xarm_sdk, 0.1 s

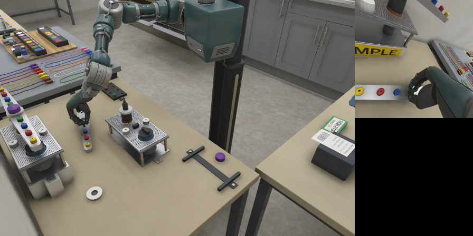R 627 59 841, -4 2 -100, 84 -54 -4, 8, tips 14 35 124, 24 57 125, 6 59 125, -10 43 55, -22 42 51. Base. Camera 666 937 1458, -36 -71 -60, -89 46 -1
arm.set_servo_cartesian([627.2, 59.0, 840.8, -177.7, 0.3, 57.6])
arm.set_gripper_position(73)
arm.move_thumb(14.5, 34.8, 124.3)
arm.move_index(23.8, 57.4, 124.8)
arm.move_middle(5.9, 58.6, 124.8)
arm.move_ring(-10.0, 43.1, 55.5)
arm.move_little(-21.8, 41.6, 50.6)
base.move(0.0, 0.0, 0.0)

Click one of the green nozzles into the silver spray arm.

arm.set_servo_cartesian([627.3, 58.9, 839.1, -177.1, 0.2, 57.7])
arm.set_gripper_position(0)
arm.move_thumb(14.5, 40.5, 122.3)
arm.move_index(23.1, 54.9, 123.8)
arm.move_middle(5.5, 54.1, 122.7)
arm.move_ring(-10.0, 43.1, 56.5)
arm.move_little(-21.1, 40.8, 51.2)
